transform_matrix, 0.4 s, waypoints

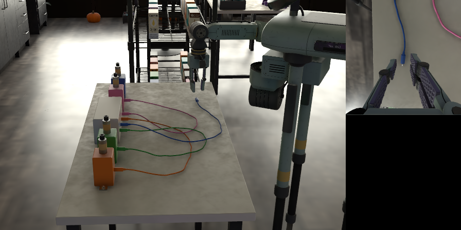R 567 -144 74, 1 -2 -100, 79 61 -1, 30. Base. Camera -204 1655 793, 41 -82 -40, -90 -44 0
matrix: -0.607 0.795 0.009 0.567 0.794 0.607 -0.021 -0.144 -0.022 -0.006 -1.000 0.074; gripper: 0.030
base: 0.000 0.000 0.000

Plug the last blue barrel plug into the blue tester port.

matrix: -0.524 0.852 0.007 0.567 0.851 0.524 -0.023 -0.143 -0.023 -0.006 -1.000 0.075
